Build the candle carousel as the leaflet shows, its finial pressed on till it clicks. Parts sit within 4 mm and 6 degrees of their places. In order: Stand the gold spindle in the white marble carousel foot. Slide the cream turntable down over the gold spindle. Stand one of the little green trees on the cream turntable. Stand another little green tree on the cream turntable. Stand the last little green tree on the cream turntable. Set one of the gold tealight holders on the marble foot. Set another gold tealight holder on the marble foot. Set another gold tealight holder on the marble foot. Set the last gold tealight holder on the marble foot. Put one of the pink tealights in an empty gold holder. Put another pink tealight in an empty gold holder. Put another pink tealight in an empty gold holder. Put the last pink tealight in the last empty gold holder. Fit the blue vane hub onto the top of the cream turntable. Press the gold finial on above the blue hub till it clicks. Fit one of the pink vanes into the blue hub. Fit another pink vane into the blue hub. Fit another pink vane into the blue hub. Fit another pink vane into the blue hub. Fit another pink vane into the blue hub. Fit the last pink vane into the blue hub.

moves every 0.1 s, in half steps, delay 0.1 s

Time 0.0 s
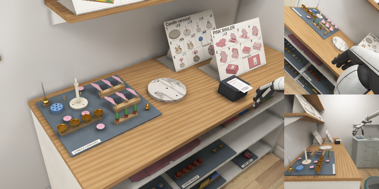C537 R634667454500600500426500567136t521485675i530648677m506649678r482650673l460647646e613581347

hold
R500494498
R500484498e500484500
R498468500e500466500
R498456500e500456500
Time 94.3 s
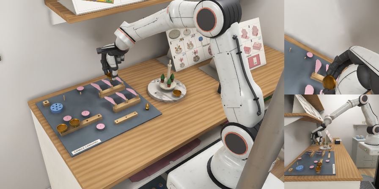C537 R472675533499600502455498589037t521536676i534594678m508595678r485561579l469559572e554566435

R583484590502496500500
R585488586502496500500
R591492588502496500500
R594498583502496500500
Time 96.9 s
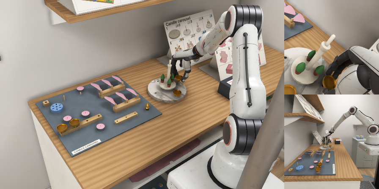C537 R556705572499600502436498577037t521536676i534594678m508595678r485561579l469559572e582581464

hold
hold
hold
R500502498502502498500
R500508498504502496500
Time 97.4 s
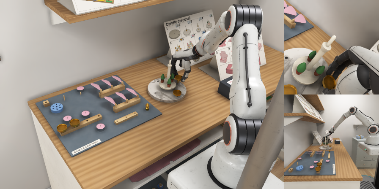C537 R556705572499600502435498576037t521536676i534594678m508595678r485561579l469559572e582581464

R498510496
R498506498
R500506498
R500504498
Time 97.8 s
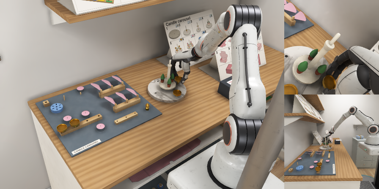C537 R556707572501600503436498577037t521536676i534594678m508595678r485561579l469559572e581582465

R500502498502500500500i498493499m501493498
hold
hold
hold
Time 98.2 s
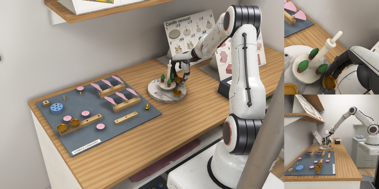C537 R556708572501600504436498577037t521536676i533594678m509594678r485561579l469559572e581582465

R500504496
R500512496
R500512498
R502508498
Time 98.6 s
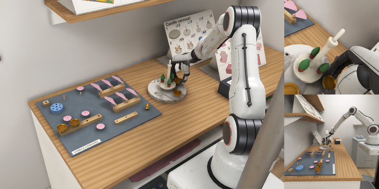C537 R556710572501600504436498577037t521536676i533594679m509594678r485561579l469559572e581583465

hold
hold
hold
Rt500506499i500496499m500497499
R500498498t500499500i500499500m500499500l500500501
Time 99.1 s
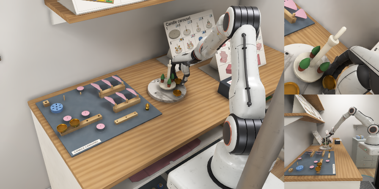C537 R556711572501600504436497577037t521536676i533594678m509595678r485561579l469559572e581583466

Ri500501500m500501500l500500501
R500496496t500499500i499502500m500502500l501500500
R500494496t500498500i500503500m500502500l501500500
R500490498t500497500i500503500m500503500
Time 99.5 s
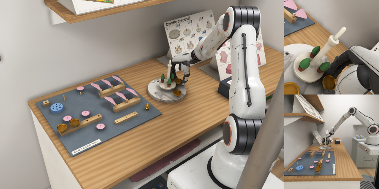C537 R556710572501600504436497577042t521534676i533596679m509597678r485561580l469559572e581583465

R500478498t500492500i500510500m500508500r501497504l501498503
R498462498t500495500i500508499r500498504l500498504
R493442493t500498500r500497509l501497508
R485430485r500500506
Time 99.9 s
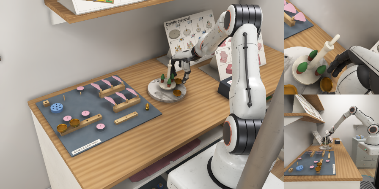C537 R556705572501600504436497577055t521528676i533605678m510604678r486559583l469557576e581581464

R467416473r500499504l501500504
R450412459i500499500r500500503l501500502
R434420446500500498500r500500503l501500503
R422428437r500500503
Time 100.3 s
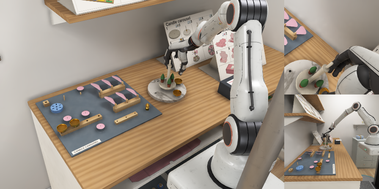C537 R545685564501600505436497577055t521529676i533604678m510605678r486558591l470556582e578569450

R411436430500498498500r500500503l500500502
R408446427502498496500r500499502
R408458427
R406464425500500498500
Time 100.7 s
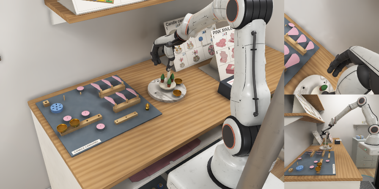C537 R528675551503600507436497576055t521529676i533604678m510605678r486558593l469556584e574563438

R406470425
R404474423500498498500
R404482423502498498500
R402488423
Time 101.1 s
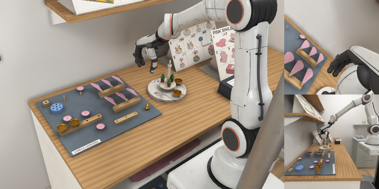C537 R504668533505600508435497576055t521529676i533604678m510605678r486557594l469556584e569558424

R402494421500500500500
R404498423500500498500
R404502423502500498500
R400506423
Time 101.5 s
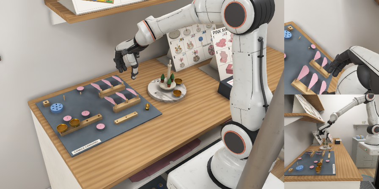C537 R483668517507599509435498576055t521529676i533604678m510605678r486557594l469556584e564558419

R402514423502500500500
R404520425
R404526425502500500500
R408532427502500498500
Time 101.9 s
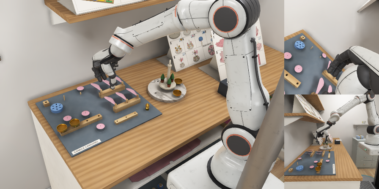C537 R461672501509599511436497577055t521529676i533604678m510605678r486557594l469556584e555560419

R409540428
R413548432502498500500
R420562437502498500500
R426572443502500500500
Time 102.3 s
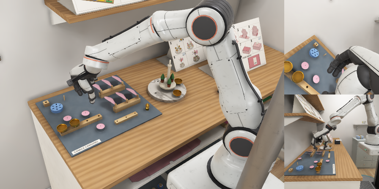C537 R443681488511599512435497576055t521529676i533604678m510605678r486557594l469556584e544564419

R444576457502500500500
R461574472
R483564486
R493550495
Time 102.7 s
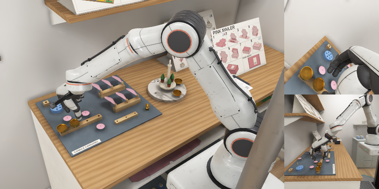C537 R431700479512598513436498576055t521529676i533604678m510605678r486557594l469556584e527575419

R500528500
hold
hold
hold
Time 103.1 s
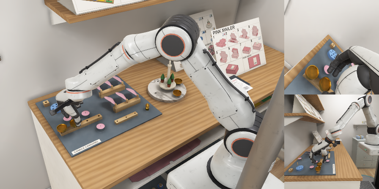C537 R430703479511598513435497576055t521529676i533604678m510605678r486557594l469556584e526577420

hold
hold
R504498502
R506498501
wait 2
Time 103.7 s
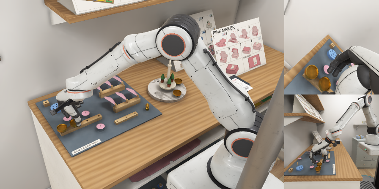C537 R431704480511598513435497576055t521529676i533604678m510605678r486557594l469556584e526577420

hold
R502512500
R502526500
R502526500
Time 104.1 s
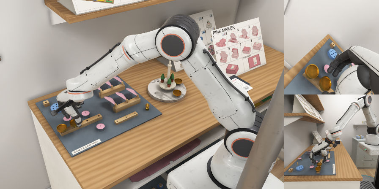C537 R431707480511599513435497576055t521529676i533604678m510605678r486557594l469556584e525578421

R502518500
R502508500
hold
hold
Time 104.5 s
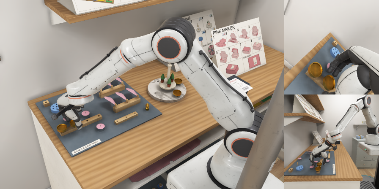C537 R431709480511598513435497576055t521529676i533604678m510605678r486557594l469556584e523579421

hold
Rt500505500i500496500m499494499
hold
Ri500496500m500494499
Rt500504500i500496500m500495500
Ri500496500m500496500
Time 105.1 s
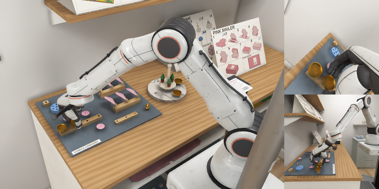C537 R431709480511598513435497576045t521533676i533600678m509599677r486557594l469556584e523579421

Rt500504500i500496500m500496500
Rt500499500i500496500m500501500
Ri500496500m500501500
Rt500503500i500501500m500499500
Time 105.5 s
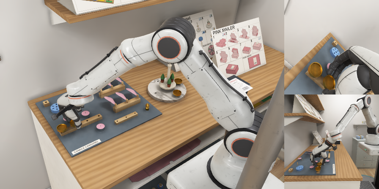C537 R431709480511598513435497576040t521534677i534595678m509597678r486557594l469556584e523579421

Rt501509498i500500499m500496499r500500498l501500498
Rt501513498i499496499m500494499r500500496l501501496
Rt501508498r500500496
R502492500t500507499r500500496l501501496
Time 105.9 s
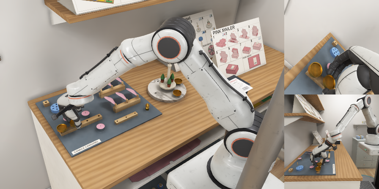C537 R431709480511598513435497576038t521537676i534596677m509596678r486557592l470556582e523579421

R502484500m500495498r500500496l501501497
R504476500t500508498r500501496l501501497
R504470500t500509498r500501496l500501497
R504460502r500501496l500501497
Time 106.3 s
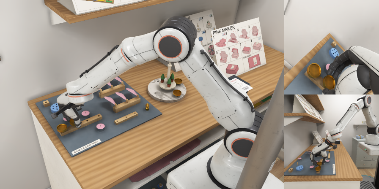C537 R431706480511598513435497576038t521536676i533595678m509595678r486558586l470558577e525577420

R507448505t500510498r500501496l500501497
R516436517500498500500r500501496l500501497
R527426532500496500500t500511498r499501497
R541422550500494500500t501512498i500495499m500495499r499502498
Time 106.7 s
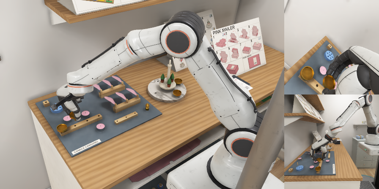C537 R433695482511598514435497576037t521536676i533595678m509595678r486559581l469559573e532571420

R553426567500492498500l500500499
R562438578500490498500m500494498r500502499
R568448584498490500500
R577456585498490500500
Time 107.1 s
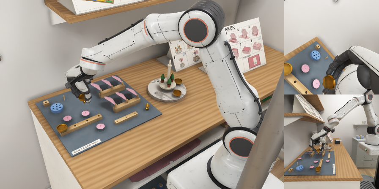C537 R443681495511598515430497572037t521537677i534595678m509596678r486560580l469559572e541566422

R581464585500490500500
R582470582502492500500
R584478578500492500500
R587486572500490498500
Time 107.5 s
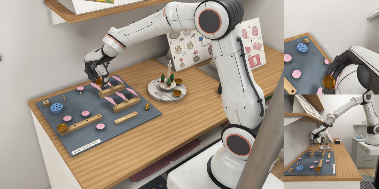C537 R459674513509598515425497566037t521537677i534595678m509595678r486561579l469559572e552563425

R587492568500490500500
R591498566500492500500
R590504560502492500500
R592510553502490500500
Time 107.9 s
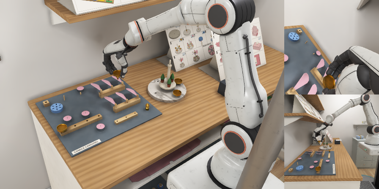C537 R478672528508599515421497561037t521537677i534595678m509595678r486561579l469559572e559562429

R599520551500490498500
R599532545500490498500
R600546538500490500500
R599556531500488500500
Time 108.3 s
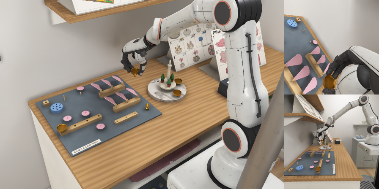C537 R501678540507598516416497554037t521537677i534595678m509595678r486561579l469559572e566563436

R591566525502488500500
R576576521502490498500
R556574517500494498500
R540568514
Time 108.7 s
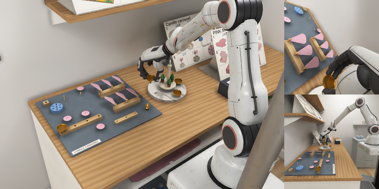C537 R518691545506598517412497548037t521537677i534595678m509595678r486561579l469559572e569566443

R525556512502498500500
R515540507
R508520503
hold
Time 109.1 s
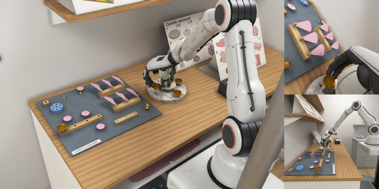C537 R524704548505598517411497546037t521537677i534595678m509595678r486561579l469559572e570571452

hold
hold
hold
hold
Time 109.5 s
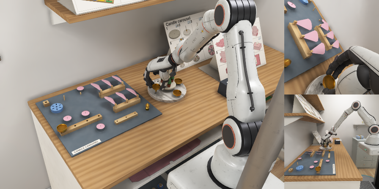C537 R524705548506598517411497546037t521537677i534595678m509595678r486561579l469559572e570572452

R500498496
hold
R500498496
hold
R500498498
hold
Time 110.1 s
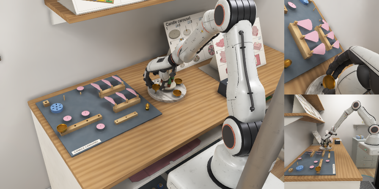C537 R524705548506598517411497546037t521537677i534595678m509595678r486561579l469559572e570572452

R500500498498498500500
R502504500496498502500
R504508500494500505500
R502508498
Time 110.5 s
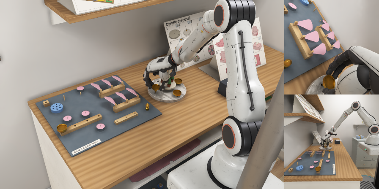C537 R524706548504599515411497546037t521537677i534595678m509595678r486561579l469559572e570573454

R502506498
R500504498
R502504498
hold
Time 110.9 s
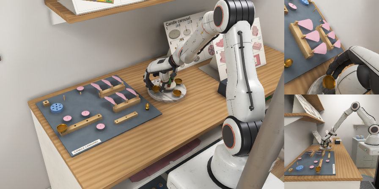C537 R524708548504599514411497546037t521537677i534595678m509595678r486561579l469559572e570573454

hold
hold
R500506498
R500514498
R500514498
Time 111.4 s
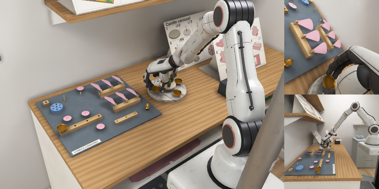C537 R524709548504599514411497546037t521537677i534595678m509595678r486561579l469559572e570574456

R500506500
R502502498
hold
hold
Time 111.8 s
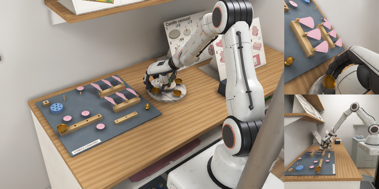C537 R524711548504599514411497546037t521537677i534595678m509595678r486561579l469559572e570575456

R500500498t500508498i499496499m500496499
R500498498t500503500i500499500m500499500
Rt500499500i500501500m500501500
R502496498i500502500m500501500
R502494498t500499500i500502500m500502500
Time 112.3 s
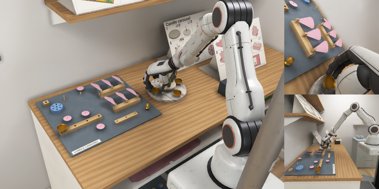C537 R524710548504599514411497546040t521535677i534596678m509596678r486561579l469559572e570575456

R502490498t500498500i500503500m500502500
R500480498t500494500i500506500m500506500r500499502l500499502
R498470496t501494500i500507500m500507500
R483464488500498500500r500497508l501497507
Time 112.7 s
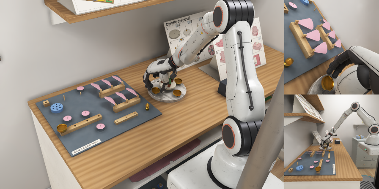C537 R524707548504599515411496546051t521530677i534602678m509602678r486560581l468558574e570573454

R465464475r500498506l501499504
R446470459498494500500l501498508
R433478448498492500500r500500503
R420482439496488500500l501499505
